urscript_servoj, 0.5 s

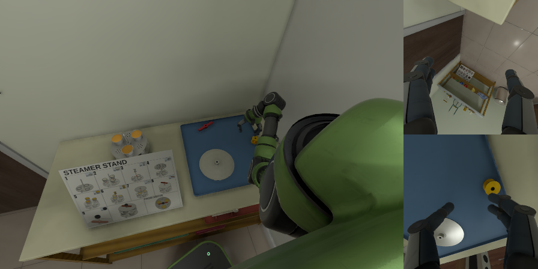R joints 51 27 77 42 -106 94, 472 -596 100, 0 1 -100, -70 -71 0, 62, tips 0 -40 145, 12 39 147, -12 39 146. L joints 35 20 96 -25 -110 -44, 531 582 150, 50 31 -81, -87 19 -46, 126, tips 0 75 145, 12 -74 147, -12 -74 147. Torso joints 689. Base. Head -33 51. Camera 97 -42 849, 52 -34 -78, -54 -84 0
servoj([0.8987, 0.4734, 1.3518, 0.7301, -1.8441, 1.6466]) # right
rq_move(130) # right
set_thumb([0.000, -0.040, 0.145]) # right
set_index([0.012, 0.039, 0.147]) # right
set_middle([-0.012, 0.039, 0.146]) # right
servoj([0.6128, 0.3442, 1.6722, -0.4310, -1.9190, -0.7627]) # left
rq_move(0) # left
set_thumb([0.000, 0.075, 0.145]) # left
set_index([0.012, -0.074, 0.147]) # left
set_middle([-0.012, -0.074, 0.147]) # left
set_torso([0.689])
set_base([0.000, 0.000, 0.0000])
set_head([-0.5762, 0.8979])

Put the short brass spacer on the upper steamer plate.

servoj([0.9940, 0.5109, 1.2252, 0.7142, -1.8008, 1.5463]) # right
rq_move(129) # right
servoj([0.6123, 0.3447, 1.6709, -0.4316, -1.9187, -0.7619]) # left
set_head([-0.5789, 0.8977])
